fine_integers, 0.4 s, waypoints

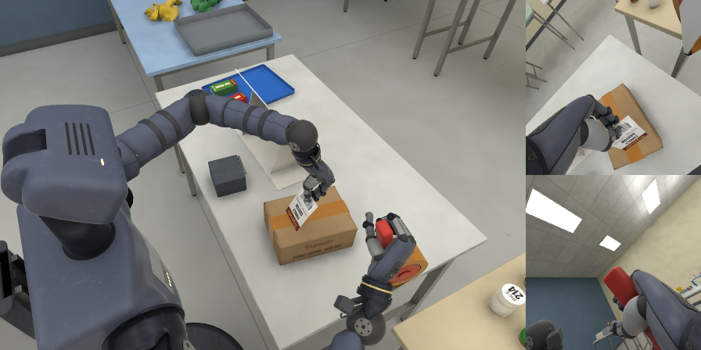R 547 -147 435, 35 92 17, 66 -38 65, 0, tips -4 19 122, 20 36 76, 5 31 75, -8 22 72, -18 23 77. L 541 60 251, -35 7 -93, -92 19 36, 0, tips 17 -41 123, 23 -51 125, 6 -50 125, -13 -47 122, -28 -49 109. Base. Camera 145 -411 1024, 32 59 -75, 86 -50 -3
54652,-14743,43475,-10322,-14918,-21018,0,-448,1860,12156,1994,3580,7600,504,3086,7457,-757,2205,7159,-1783,2349,7706,54070,6005,25089,18226,-22346,-4105,0,1709,-4122,12299,2333,-5119,12460,555,-4951,12546,-1254,-4730,12185,-2756,-4918,10890,0,0,0

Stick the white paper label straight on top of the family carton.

54563,-14673,43681,-10315,-15062,-20995,0,-807,2385,12003,2004,3480,7152,510,3103,7171,-785,2213,6830,-1522,2419,7695,54126,5622,23063,18267,-22379,-3941,0,1915,-6959,10798,1931,-3724,11861,510,-3648,11750,-1254,-4724,12185,-2762,-4913,10890,1,0,-3
